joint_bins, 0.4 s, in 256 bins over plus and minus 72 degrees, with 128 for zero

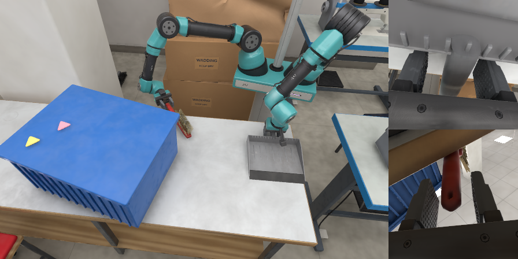R joints 58 54 88 73 88 -157, 456 -549 771, 70 71 4, -71 70 1, 42. L joints -23 53 113 -16 36 52, 502 24 791, -25 -6 -97, 20 -98 0, 56. Camera 1353 -130 1668, -64 -19 -75, -30 96 1

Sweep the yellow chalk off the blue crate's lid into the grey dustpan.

128 128 128 128 128 128 0 128 128 128 128 128 128 19
